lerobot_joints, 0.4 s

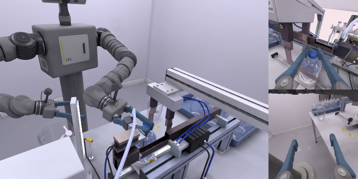R joints 57 84 -96 134 -12 16 -122, 361 -147 87, 33 89 -31, 94 -35 0, 124. L joints 80 -9 -98 64 35 -102 -49, 750 -104 187, 96 20 -17, 20 -98 0, 24. Camera 1012 -470 564, -60 66 -45, 72 69 5
{"right_j1.pos": 57.1, "right_j2.pos": 84.3, "right_j3.pos": -95.8, "right_j4.pos": 134.1, "right_j5.pos": -11.7, "right_j6.pos": 15.6, "right_j7.pos": -122.0, "right_grip.pos": 100, "left_j1.pos": 80.3, "left_j2.pos": -9.2, "left_j3.pos": -98.0, "left_j4.pos": 63.9, "left_j5.pos": 34.9, "left_j6.pos": -101.7, "left_j7.pos": -49.1, "left_grip.pos": 19}

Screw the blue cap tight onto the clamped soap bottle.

{"right_j1.pos": 57.1, "right_j2.pos": 84.3, "right_j3.pos": -95.8, "right_j4.pos": 134.1, "right_j5.pos": -11.7, "right_j6.pos": 15.5, "right_j7.pos": -122.0, "right_grip.pos": 100, "left_j1.pos": 86.8, "left_j2.pos": 6.0, "left_j3.pos": -106.1, "left_j4.pos": 82.1, "left_j5.pos": 22.4, "left_j6.pos": -73.8, "left_j7.pos": -55.3, "left_grip.pos": 0}
